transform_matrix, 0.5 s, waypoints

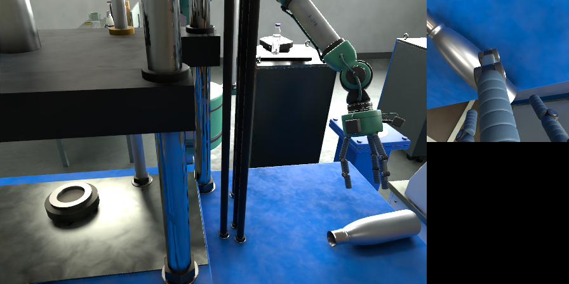R 800 452 114, 51 6 -86, -85 -12 -51, 93. Camera 1440 -71 644, -86 12 -49, 13 99 0
matrix: 0.136 -0.852 0.506 0.800 -0.991 -0.120 0.064 0.452 0.007 -0.510 -0.860 0.114; gripper: 0.093

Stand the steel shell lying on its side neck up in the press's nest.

matrix: 0.112 -0.869 0.482 0.838 -0.994 -0.099 0.052 0.462 0.002 -0.485 -0.875 0.096
